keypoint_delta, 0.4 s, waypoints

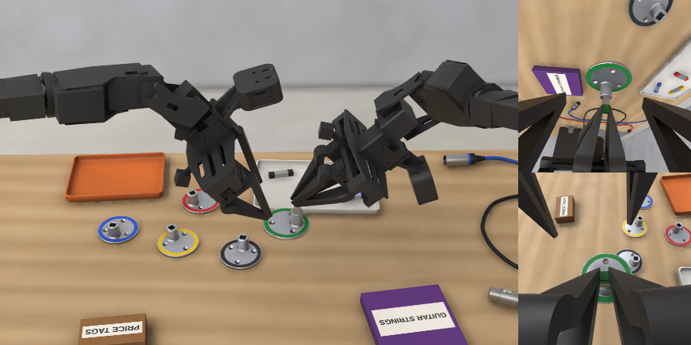R 52 550 685, -70 71 -4, -5 1 100, 7. L 0 533 674, 60 80 11, -18 0 98, 66. Camera 685, 0 60 80, 100 0 0

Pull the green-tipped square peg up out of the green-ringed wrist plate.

R491485498502500498501500488 L503506500502498502501498501
